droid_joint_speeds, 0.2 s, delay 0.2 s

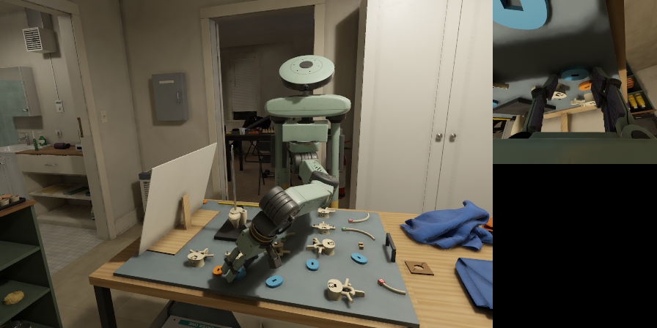R joints -19 88 68 40 75 102 -84, 875 -117 897, -19 -50 -85, 86 -51 10, 59. Torso joints 618. Base. Camera 1514 111 1355, -93 -28 -24, -28 96 -4

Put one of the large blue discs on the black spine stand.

[0.00, 0.00, 0.00, 0.00, 0.00, 0.00, 0.00, 0.68, 0.000, 0.000, 0.000, 0.00]
